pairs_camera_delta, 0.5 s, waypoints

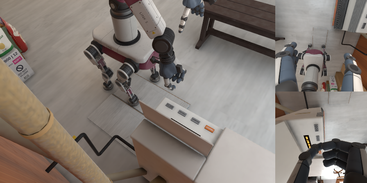R 153 -23 890, 26 67 69, 61 -67 42, 0, tips 0 0 145, 23 11 108, 0 12 108, -23 11 108. L 238 -327 947, 8 58 81, -61 67 -42, 126, tips 0 76 145, 23 -74 147, 0 -74 147, -23 -74 147. Camera 1519, -8 -58 -81

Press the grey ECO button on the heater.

R: position x=+3 y=-11 z=-8 rotation rx=+0.0 ry=+0.0 rz=+0.1 thumb thumb_x=+0 thumb_y=+0 thumb_z=+0 index index_x=+0 index_y=+0 index_z=+1 middle middle_x=+0 middle_y=+0 middle_z=+0 ring ring_x=+0 ring_y=+0 ring_z=+1 | L: position x=+0 y=+0 z=+0
